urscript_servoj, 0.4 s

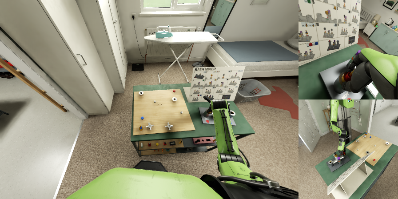R joints 16 27 85 -75 58, 553 -416 85, 10 7 -99, 55 -84 0, 14, tips 14 27 125, 15 67 126, 7 45 77, -10 40 69. Torso joints 786. Base. Camera 125 7 734, 60 5 -80, 9 -100 0
servoj([0.2751, 0.4759, 1.4825, -1.3011, 1.0122])
rq_move(219)
set_thumb([0.014, 0.027, 0.125])
set_index([0.015, 0.067, 0.126])
set_middle([0.007, 0.045, 0.077])
set_ring([-0.010, 0.040, 0.069])
set_torso([0.786])
set_base([0.000, 0.000, 0.0000])

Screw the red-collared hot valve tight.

servoj([0.2739, 0.4758, 1.4808, -1.3036, 1.0144])
rq_move(196)
set_thumb([0.015, 0.022, 0.125])
set_index([0.015, 0.074, 0.126])
set_ring([-0.010, 0.040, 0.068])
set_base([0.000, 0.000, -0.0002])
